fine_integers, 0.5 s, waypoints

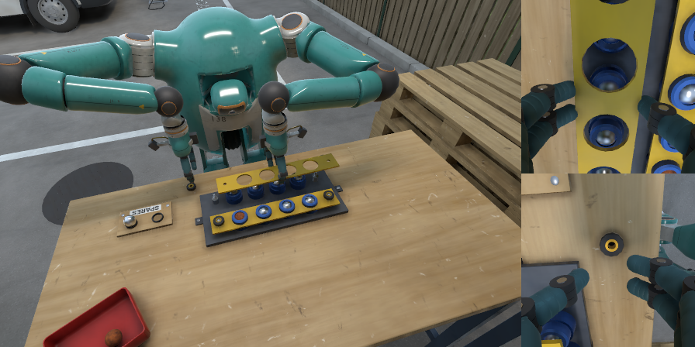R 284 -162 925, 0 0 -100, -100 1 0, 33, tips 0 -26 146, 12 24 146, -12 25 146. L 366 85 935, 0 3 -100, 100 0 0, 52, tips 0 34 146, 12 -35 146, -12 -34 145. Base. Camera 924 -73 1493, -70 14 -70, 24 97 -5
28426,-16152,92464,-22061,22279,-6,3329,0,-2587,14582,1151,2448,14618,-1152,2457,14611,36649,8487,93541,-22054,-22004,-309,5178,0,3437,14553,1152,-3462,14644,-1151,-3440,14542,0,0,0

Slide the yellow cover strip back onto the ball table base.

28105,-17153,90248,-22102,22315,-31,3346,0,-2581,14590,1152,2487,14626,-1152,2565,14634,36696,4839,91260,-22076,-22027,-258,3655,0,737,13751,1152,-1358,14146,-1152,-1227,14027,10,1,0
